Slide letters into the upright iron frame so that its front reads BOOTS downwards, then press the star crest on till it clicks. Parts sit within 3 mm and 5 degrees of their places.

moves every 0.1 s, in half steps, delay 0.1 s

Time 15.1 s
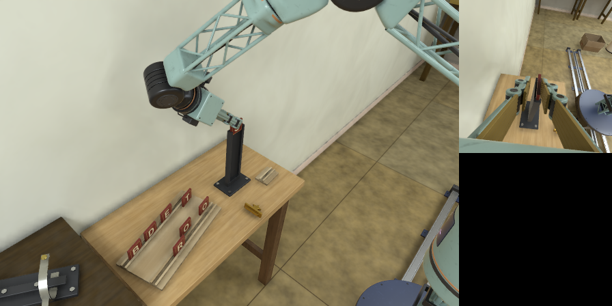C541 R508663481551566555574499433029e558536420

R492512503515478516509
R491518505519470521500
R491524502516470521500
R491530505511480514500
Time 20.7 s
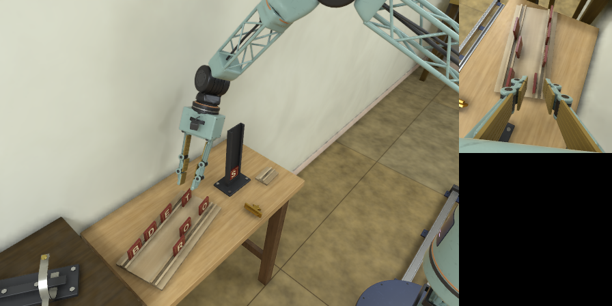C541 R474710458479588458411500545039e563548461

R499516496
R497532492500498500500
R494546489
R494542489500500500481
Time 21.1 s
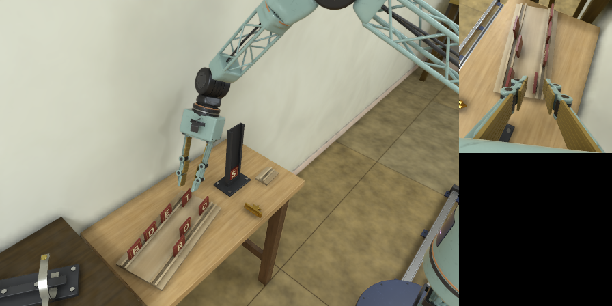C541 R474713458479588457410500544039e562550461

R497532492
R498524494
R499512498501500502500
R500504500
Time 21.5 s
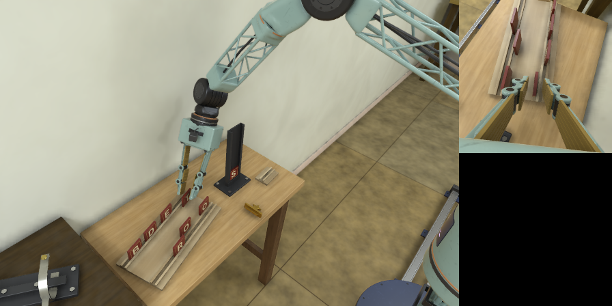C541 R473721456479588457410500544022e559556461

R500500500
R500500500500500500481
hold
R500500500
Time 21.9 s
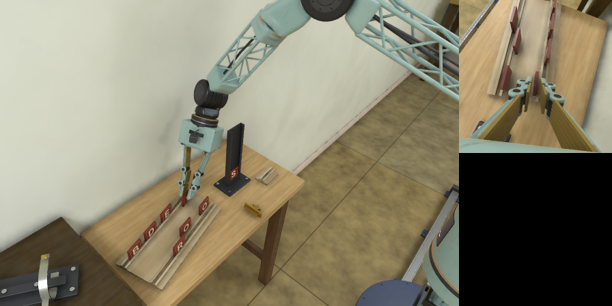C541 R473721456479588458410500544011e559555461

hold
R500496500
R500474500
R503446500
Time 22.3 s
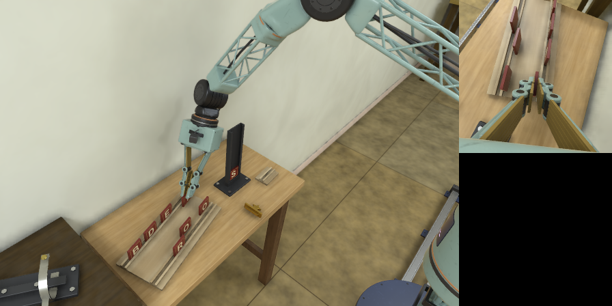C541 R473720456479588457410500544006e560554461

R510416503500504500500
R516400505502506499500
R520388507500510497500
R522386509500514497500
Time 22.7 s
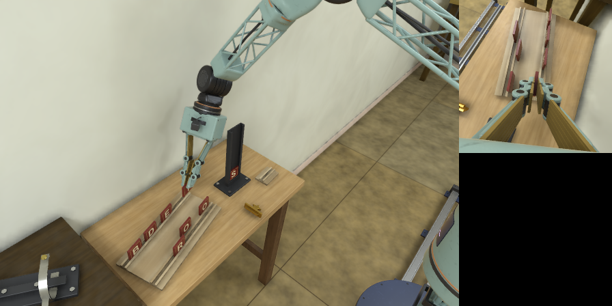C541 R475703457476588459412498548006e568537458

R525390509499516496500
R530392510500516497500
R538394514499516498500
R545396513499516498500
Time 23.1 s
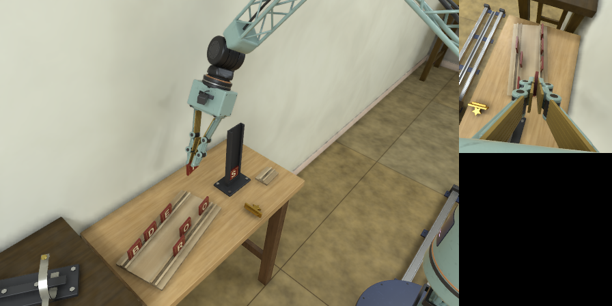C541 R481680459472589463419498558006e581518454

R551400517496514498500
R553408517496512498500
R553422520496508498500
R550438522
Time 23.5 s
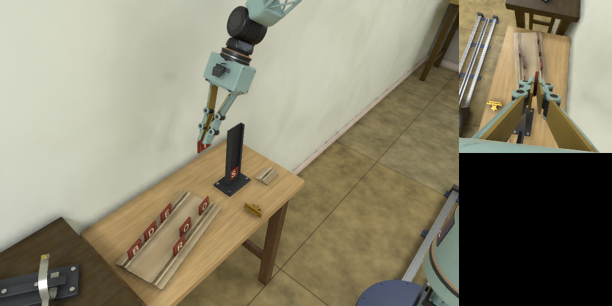C541 R491660462468588465425499567006e596502452

R540462525
R530484525
R516498518499500498500
hold
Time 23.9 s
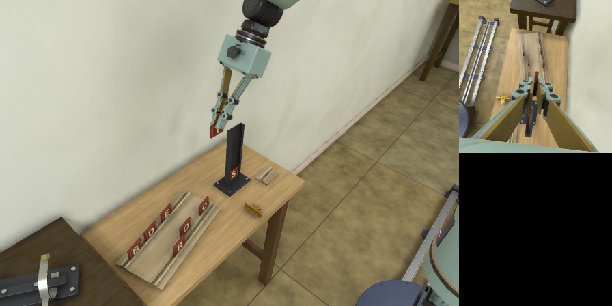C541 R499653467468588465426500567006e601498454

hold
hold
hold
hold
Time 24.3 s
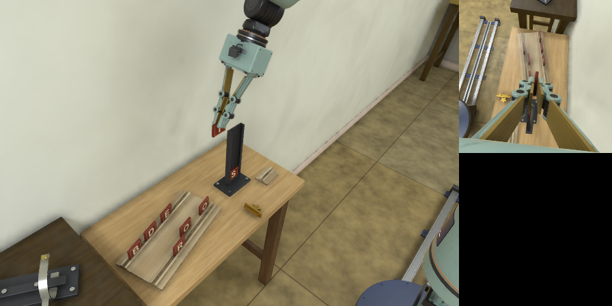C541 R499653467468588465426500567006e601498454

R513500513
R528500529
R544500547
R550504555
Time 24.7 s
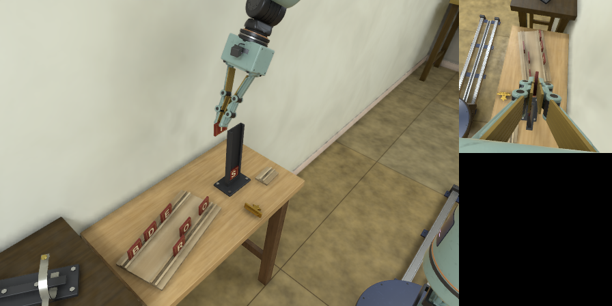C541 R503653471468588465426500567006e604497457

R547508552
R540512545
R527516532
R517516519
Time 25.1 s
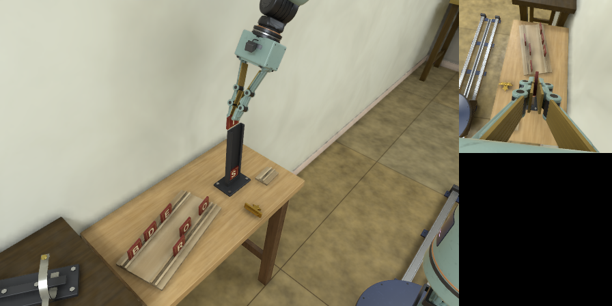C541 R511655480467587464426500567006e607498462

R509512508
hold
hold
hold
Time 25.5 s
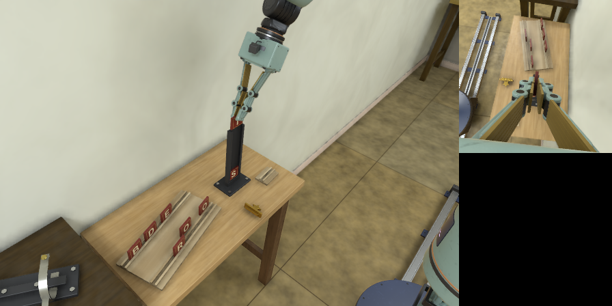C541 R514657483468588465426500567006e607498464

hold
hold
R500502500
R500506500
R500510500
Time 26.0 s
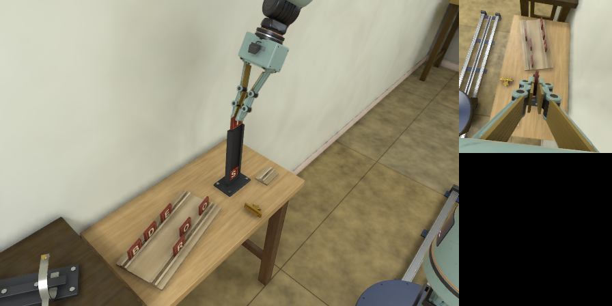C541 R514658483468588465426500567006e607499464

R500510500
R500510500
R500510500
hold
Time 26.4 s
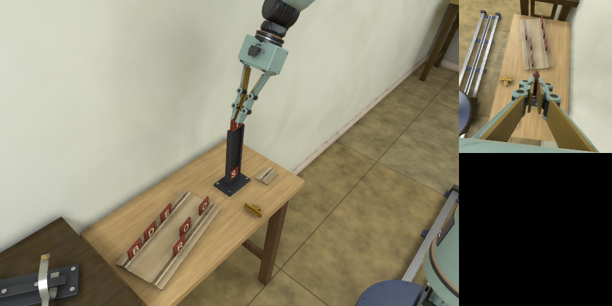C541 R513660483468588465426500567006e606500465

R500502500
hold
hold
R495504504
R492510509
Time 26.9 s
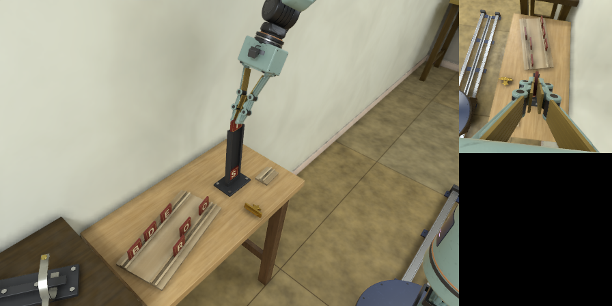C541 R513660483468588465426500567006e606500465

R487514513
R482510516502498503516
R481504517
R482502516505500506500
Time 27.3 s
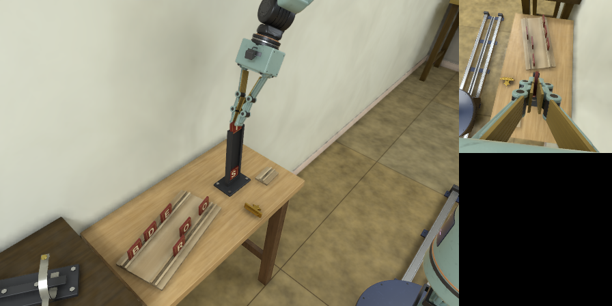C541 R513663483471588462426504567006e603503467

hold
R492502506506502508506
R492502509512508516500
R495508506520514523510
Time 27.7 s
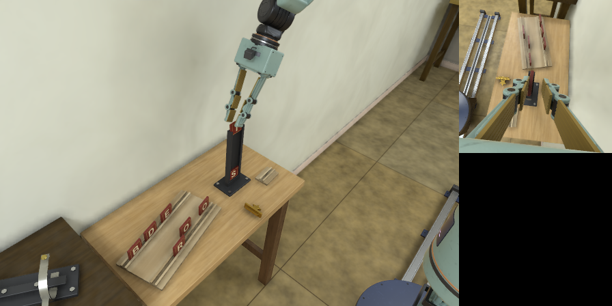C541 R511663485465588466427498568032e605502466

R493510508523516523500
R496512505519514518500
R493510508515512513500
R492520509512508509500
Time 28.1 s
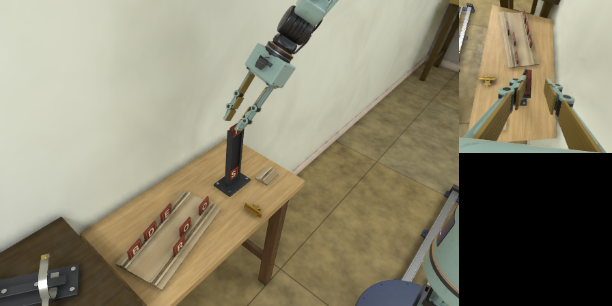C541 R511665486451585480435480574044e608498463

R490532507508504504500
R489552509
R489566509
R489578509
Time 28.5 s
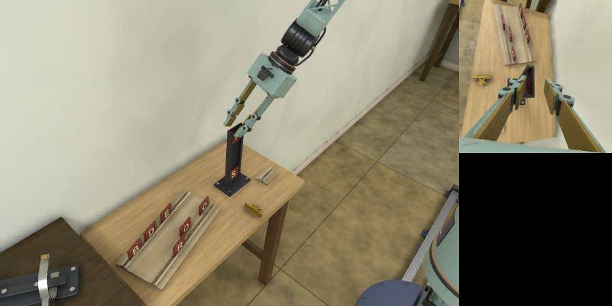C541 R512675485449584484437476574044e603502465

R489584509
R489584509
R489586509
R489580509
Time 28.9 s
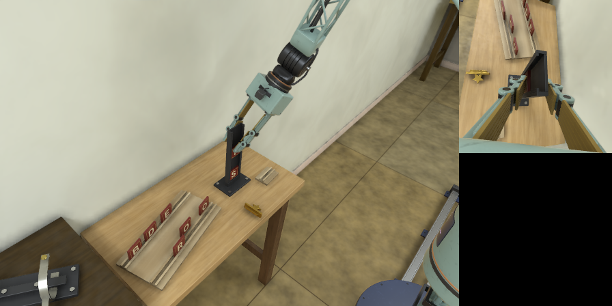C541 R512690485449584484437476574044e597511470

R489568509
R490552510
R490536510
R489520509
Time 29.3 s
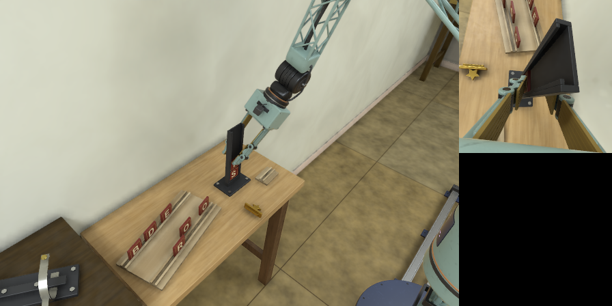C541 R512704485449584483437476574043e589522475

hold
hold
hold
R498510501504502502495
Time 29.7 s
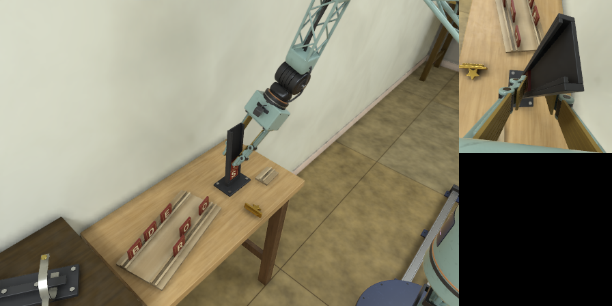C541 R512704485449584483437477574043e589522475

R505506494
R505478494
R502442496
R502404499
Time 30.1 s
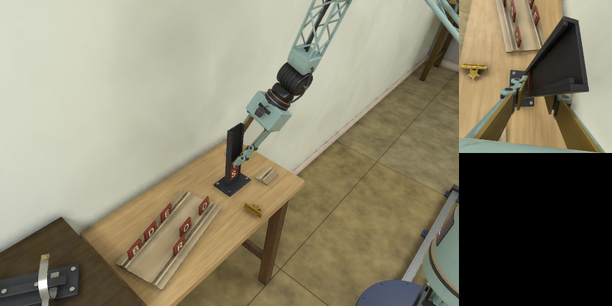C541 R513700485448584485438475575039e591518473

R502388499
R502380499501500502500
R502380499
R500382500
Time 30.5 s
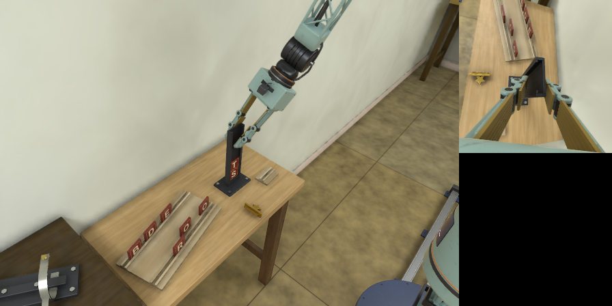C541 R513679484448584485438475574038e600506466

R496392498
R487412490
R475436477
R455478451499498498500
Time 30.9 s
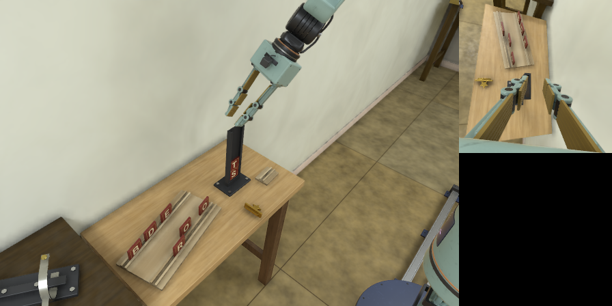C541 R511658483448584486438474574038e612492457

R444512430498496497500
R444546417497490492500
R454564417495486491500
R461572419493482490500
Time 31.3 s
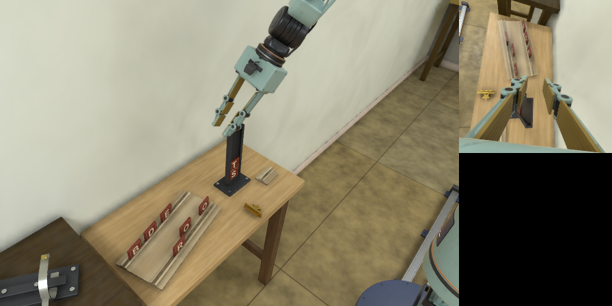C541 R501662469453586482434478572038e605494450

R463576422493482490500
R461578426493482490500
R460578425491482492500
R455580426491482492500
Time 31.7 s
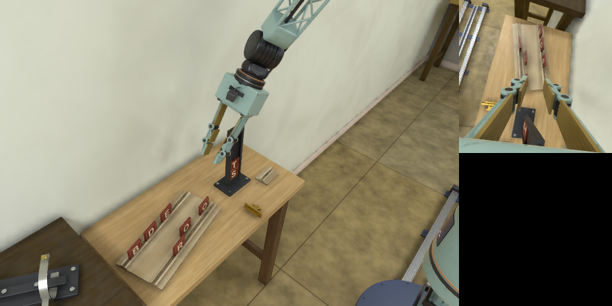C541 R492679451464589472423488562038e586509447

R454580427491482492500
R452578428491482492500
R453576433491484492500
R457574437492488496500
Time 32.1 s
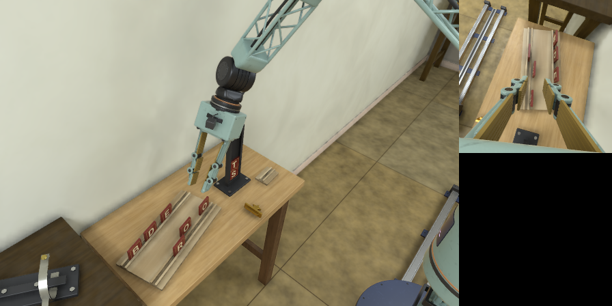C541 R482696436475589463415498552038e570526444

R463568445494492499500
R474560460
R480548475
R491530489
